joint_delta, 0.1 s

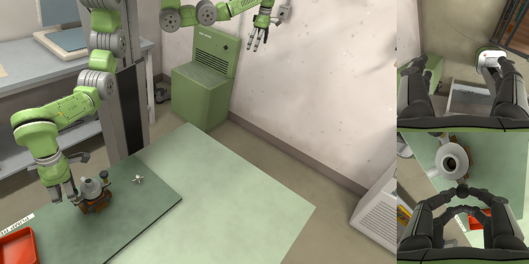R joints 65 0 46 62 126 140 93, 272 -602 120, 0 0 -100, 85 -53 0, 19, tips 19 -17 146, 18 17 146, -18 5 141, -18 -5 141. L joints 39 -7 95 29 107 163 158, 418 474 288, 0 0 -100, 0 -100 0, 126, tips 18 74 147, 18 -74 147, -18 -74 147, -18 74 147. Torso joints 799. Base. Camera 775 -781 745, -35 67 -65, 85 52 8

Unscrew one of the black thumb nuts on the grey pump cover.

R490500533452523469223486t500531484i500458475m500473483r500527483 L500501499500500500500500 B500500500
